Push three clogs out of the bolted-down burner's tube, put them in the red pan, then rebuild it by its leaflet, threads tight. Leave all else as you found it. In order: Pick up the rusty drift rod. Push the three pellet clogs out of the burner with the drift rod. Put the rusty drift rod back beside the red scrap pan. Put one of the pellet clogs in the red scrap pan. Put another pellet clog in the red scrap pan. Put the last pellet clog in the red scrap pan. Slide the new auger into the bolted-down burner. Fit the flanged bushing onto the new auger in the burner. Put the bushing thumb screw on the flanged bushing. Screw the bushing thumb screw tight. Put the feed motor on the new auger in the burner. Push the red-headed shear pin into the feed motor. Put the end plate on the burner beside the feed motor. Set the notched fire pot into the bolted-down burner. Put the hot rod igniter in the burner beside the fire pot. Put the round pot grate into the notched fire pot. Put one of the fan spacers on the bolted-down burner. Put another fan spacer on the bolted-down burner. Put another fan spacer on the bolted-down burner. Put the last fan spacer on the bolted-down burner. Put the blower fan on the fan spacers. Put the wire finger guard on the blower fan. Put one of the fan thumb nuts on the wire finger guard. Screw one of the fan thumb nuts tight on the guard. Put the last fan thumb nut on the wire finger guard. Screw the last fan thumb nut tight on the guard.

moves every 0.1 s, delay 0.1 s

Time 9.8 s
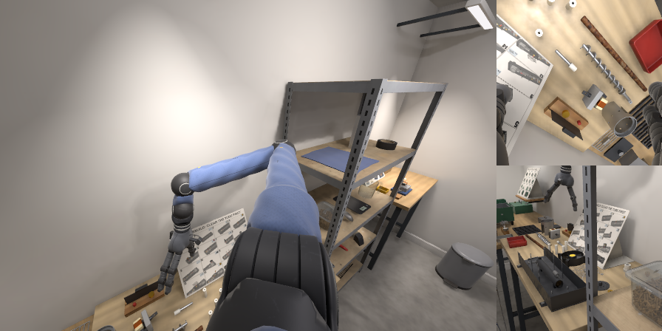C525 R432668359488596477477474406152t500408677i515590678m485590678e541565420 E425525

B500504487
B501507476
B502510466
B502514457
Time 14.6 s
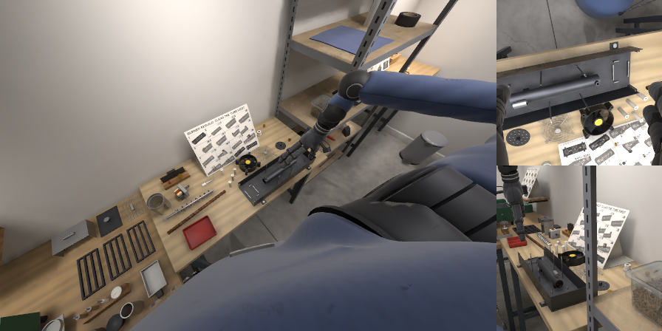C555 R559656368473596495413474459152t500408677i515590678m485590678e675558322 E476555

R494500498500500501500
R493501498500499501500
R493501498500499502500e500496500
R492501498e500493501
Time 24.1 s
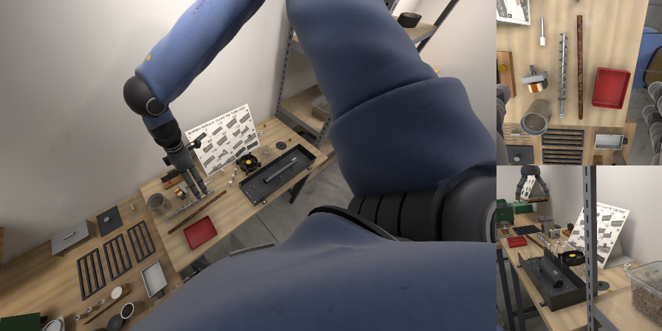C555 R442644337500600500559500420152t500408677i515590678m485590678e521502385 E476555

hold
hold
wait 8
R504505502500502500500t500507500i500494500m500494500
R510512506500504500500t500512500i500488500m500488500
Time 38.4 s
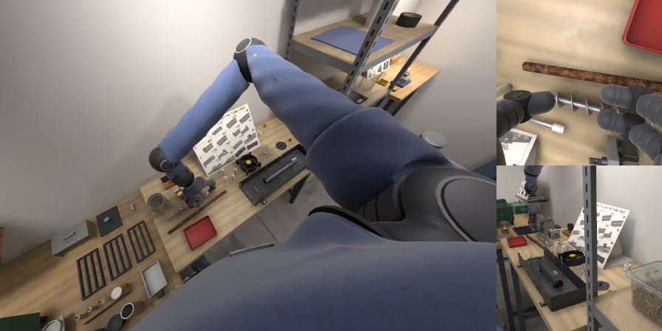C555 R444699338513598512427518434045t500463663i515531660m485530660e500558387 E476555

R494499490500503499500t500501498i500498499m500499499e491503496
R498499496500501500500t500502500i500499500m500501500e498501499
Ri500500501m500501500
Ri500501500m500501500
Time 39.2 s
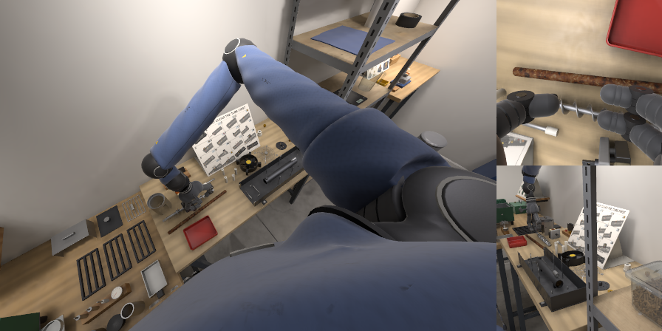C555 R442702336515598512426519436040t500468659i515531660m485531660e497562386 E476555

R500530498
R501527498
R500520499e500514498
R500511499
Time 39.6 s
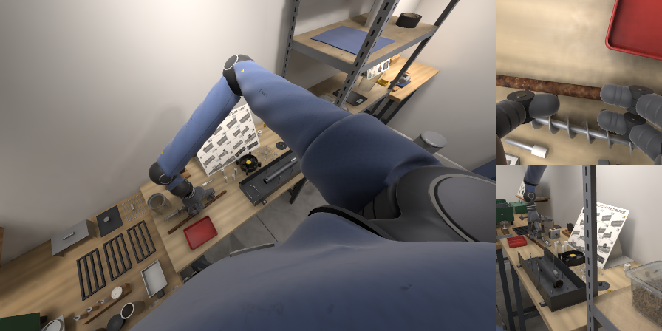C555 R443714335515598512426519436040t500468659i515531660m485531660e496571384 E476555

hold
hold
hold
hold
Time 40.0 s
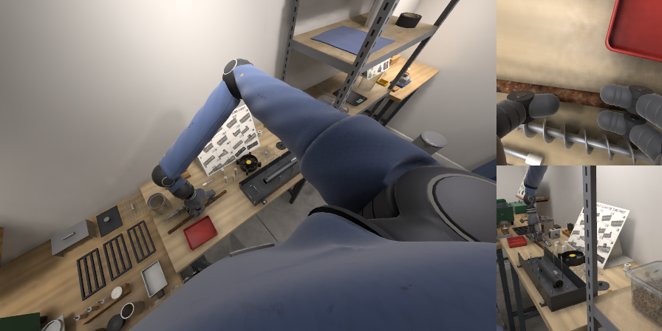C555 R443716335515598512426519436040t500468659i515531660m485531660e496571384 E476555

hold
R499501499
R499503499
R500504499
R500504499
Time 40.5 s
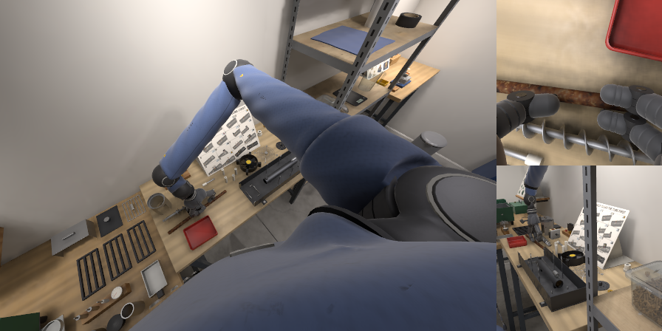C555 R443717335515598512426519436040t500468659i515531660m485531660e496572384 E476555

R500504498
R500498499
Ri500501501m500501502
hold
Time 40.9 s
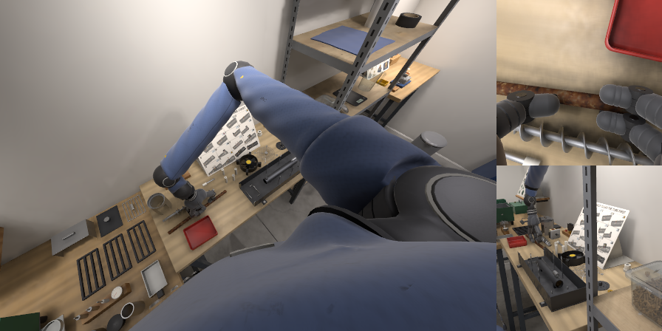C555 R443717336514598512425519436040t500468659i515530660m485530659e496573384 E476555

hold
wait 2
R500500498
R500502498
R500503499
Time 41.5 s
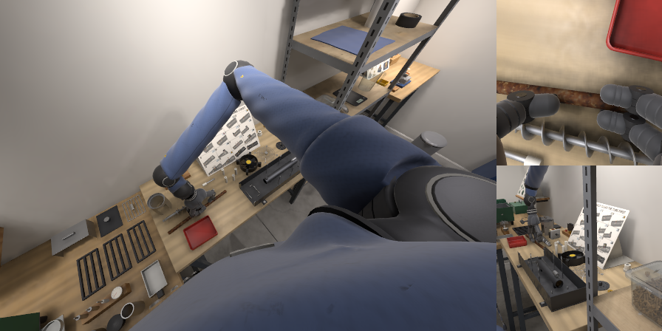C555 R443718335514598512426519436040t500468659i515530660m485530660e496573384 E476555

R501503499
R501503499i500501501m500501501
R501504499m500502501
R503504501
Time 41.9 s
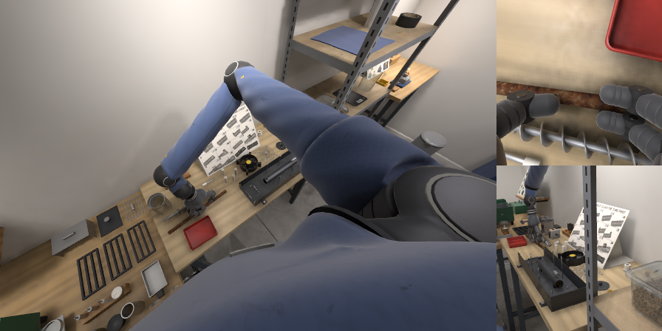C555 R443718336514598512425518436039t500468659i515530659m485529659e497573384 E476555

R510503507i500502502
R516503513m500502502
R520502516
R521501517i500500502
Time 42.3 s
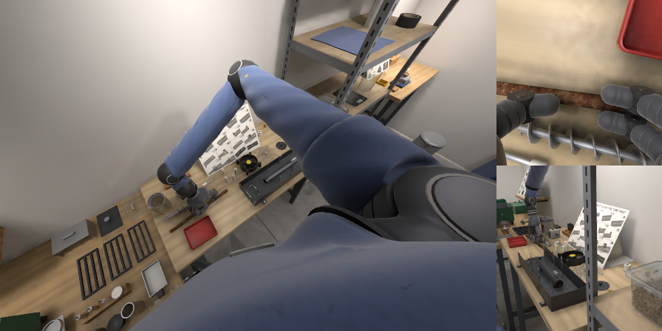C555 R447718339514598512425518436041t500468659i515531659m485531659e503572387 E476555

R520501517m500500502
R520501517501501499500
R520500516
R520500516i500498501m500499501
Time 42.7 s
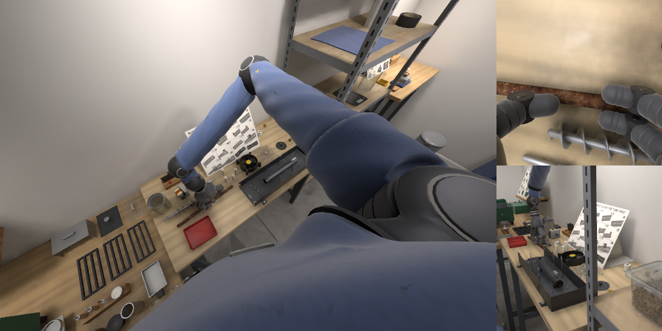C555 R455718346514598512425518436042t500468659i515532661m485532660e512570391 E476555

R519500516m500498501
R519500516
R520500516i500498500m500498500
R519500516
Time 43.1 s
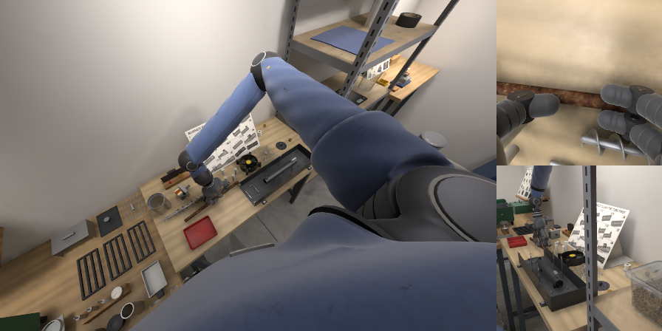C555 R462718352514598512425518436040t500468659i515531661m485531661e522569393 E476555

R519500516
R519500516
R518499515
R514500512i500499499
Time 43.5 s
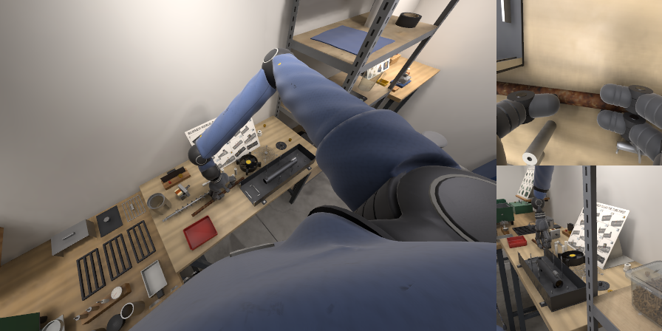C555 R470718359514598512425519436040t500468659i515531661m485531661e531567395 E476555

R508500506m500499499
hold
hold
hold
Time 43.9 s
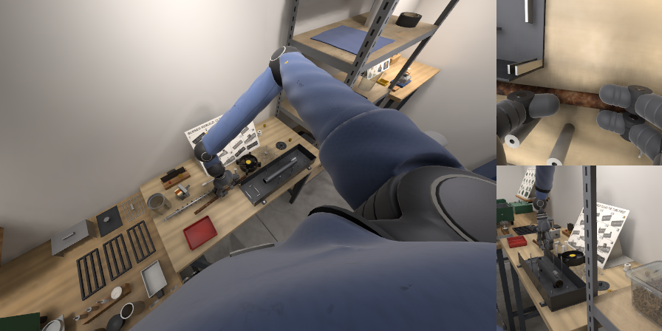C555 R473718362514598512425519437039t500468659i515530660m485530660e533567395 E476555

R500493499t500497500i500503500m500503500
R500487499i500504500m500504500
R500484499
R499486499
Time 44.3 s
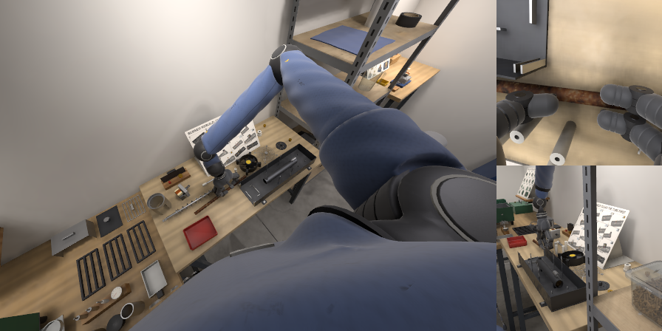C555 R473715362514598512425519437043t500466659i515531660m485532660e534565396 E476555

R499491498
hold
hold
hold
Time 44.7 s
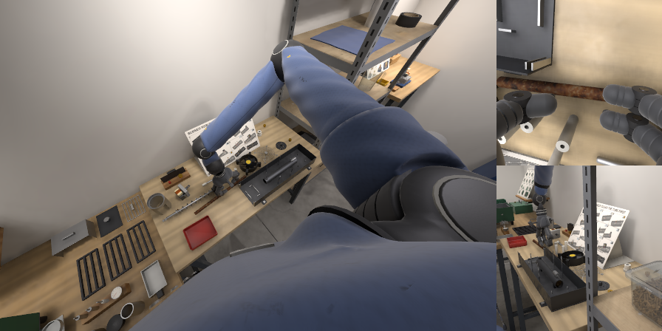C555 R473712362514598512425519437046t500465659i515533660m485533660e534563396 E476555

hold
R498494497499492500500t500502499i500496500m500496500
R496489496498483501500t500509499i500495500m500495500
R494489494497475502500e514496502
